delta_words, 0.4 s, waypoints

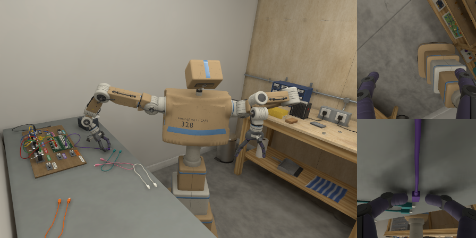R -422 811 1361, 55 84 -1, 3 0 100, 25, tips 0 -21 130, 0 21 130. L 422 619 1059, 0 100 0, -100 0 -3, 126, tips 0 75 146, 0 -74 147. Base. Camera 814, 2 38 92, 100 -6 0

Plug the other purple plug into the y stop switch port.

R down 1 near 1 close 2t500503500i500498500 L right 0 B500500500
